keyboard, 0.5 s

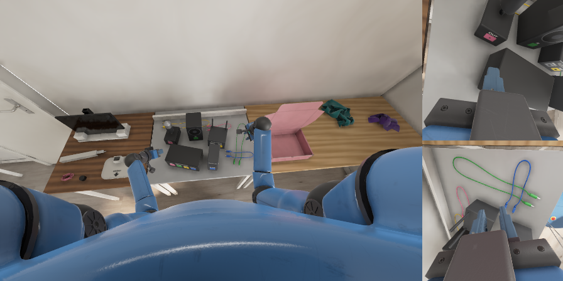R 224 744 455, -6 95 31, 31 31 -90, 27. L -326 830 387, 28 77 58, 94 -35 1, 0. Base. Camera 973, 0 87 49, 100 0 0

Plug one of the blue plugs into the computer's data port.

R> a26 f38 s14 i2 q35 l10 L> r14 s1 i10 e28 j21
